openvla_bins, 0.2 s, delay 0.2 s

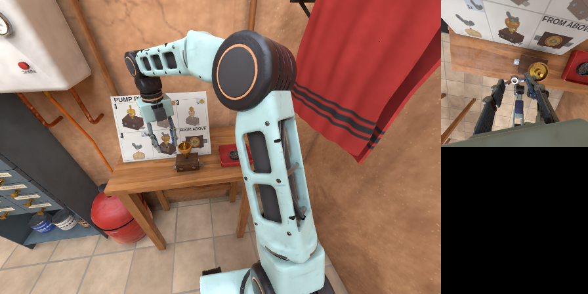R -209 -12 612, 0 76 65, 83 -37 43, 52. Base. Camera 557, 0 -75 -66

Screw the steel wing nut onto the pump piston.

143 120 133 128 123 124 81 128 128 128
